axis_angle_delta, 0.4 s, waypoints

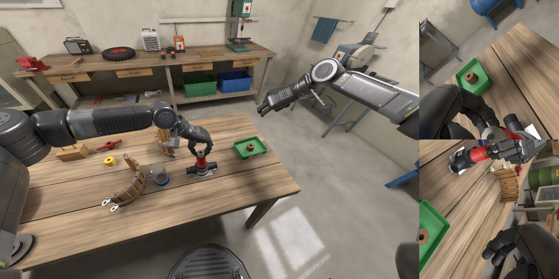R 592 -306 238, 54 -8 -84, -9 98 -15, 50, tips 15 14 124, 24 79 125, 6 79 125, -10 40 66, -22 39 60. L 464 0 142, 0 0 -100, -19 98 0, 22, tips 15 -27 124, 24 -65 125, 6 -65 125, -10 -42 56, -22 -42 51. Base. Head -4 42. Camera 104 -7 584, 70 -6 -72, -8 -100 0

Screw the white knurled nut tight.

right position: 0.0 0.0 0.0; gripper: 5.0; thumb: 0.0 0.0 0.0; index: 0.0 0.0 0.0; middle: 0.0 0.0 0.0; ring: 0.0 0.0 0.0; little: 0.0 0.1 0.0
left position: 0.0 -0.1 0.0; rotation: 0.01 -0.01 -1.00 44.9; gripper: 0.7; thumb: 0.1 -2.0 -0.7; index: -0.1 1.0 -0.3; middle: 0.0 1.0 -0.4; ring: 0.0 0.0 0.0; little: 0.0 0.0 0.0
base: 0.0 0.0 0.0
